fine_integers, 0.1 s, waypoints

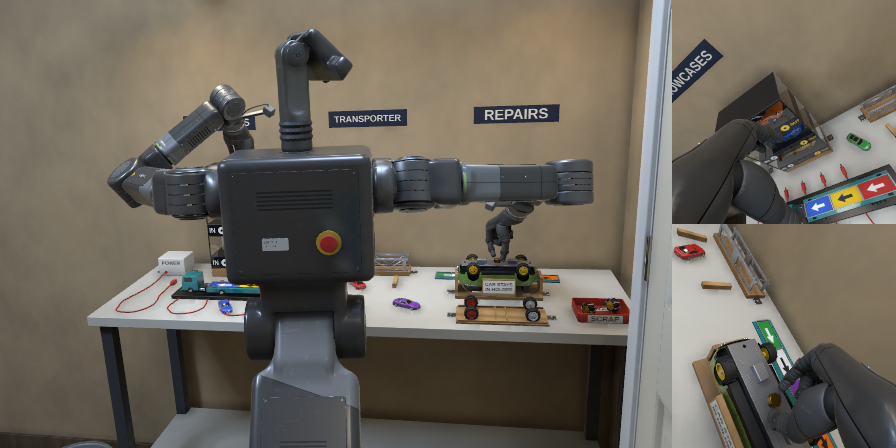R 450 -483 113, -1 -1 -100, 91 42 -1, 13, tips 15 27 125, 15 67 125, 6 43 74, -10 40 66, -21 39 59. L 475 194 366, 0 0 -100, -100 0 0, 96, tips 15 12 123, 21 -106 124, 4 -106 125, -13 -107 122, -28 -104 102. Base. Camera -1241 -144 669, 96 6 -26, 5 -100 -5
44992,-48273,11324,-16836,-26467,143,1318,1460,2681,12480,1549,6686,12544,610,4312,7392,-998,4019,6592,-2142,3915,5925,47473,19366,36553,22208,-22188,-53,9600,1509,1201,12308,2107,-10566,12423,400,-10620,12530,-1252,-10690,12154,-2812,-10438,10221,0,0,0

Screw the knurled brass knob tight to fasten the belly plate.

45003,-48145,11365,-11720,-29145,23,1227,1483,2762,12388,1532,6540,12519,608,4318,7376,-1007,4010,6549,-2063,3951,5896,47468,19384,36551,22213,-22200,-14,9600,1509,1200,12309,2107,-10566,12423,400,-10620,12530,-1251,-10690,12154,-2812,-10438,10221,-16,-10,-7
